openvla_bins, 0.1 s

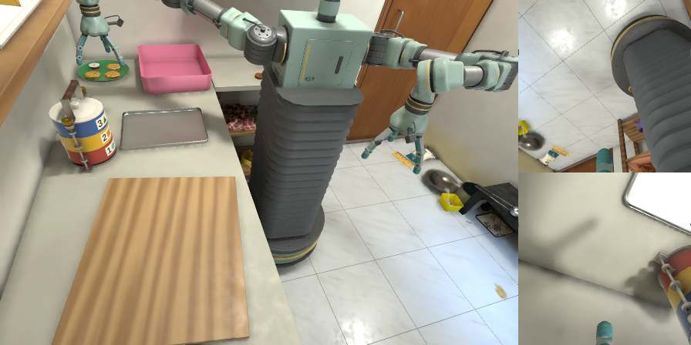R -590 -435 1084, -11 72 69, 16 69 -70, 142, tips 0 -82 147, 71 41 146, -71 41 146. L 384 -56 835, -10 72 69, -98 5 -20, 142, tips 0 82 147, 71 -41 147, -71 -41 147. Base. Camera 732, 10 -72 -69

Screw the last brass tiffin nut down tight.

128 127 129 127 128 129 255 128 128 128 128 128 128 128 128 128 128 128 128 128 128 128 255 128 128 128 128 128 128 128 128 128 128 128 128
